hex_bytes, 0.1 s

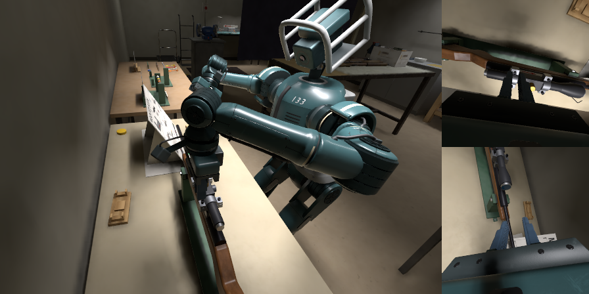R -67 332 708, -31 69 -66, -77 -59 -25, 30. L -24 366 363, 0 100 0, -33 0 94, 13. Base. Camera 629, 4 55 83, 100 -7 0

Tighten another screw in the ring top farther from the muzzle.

800800800800800800BA1806805864800800800E41800800800
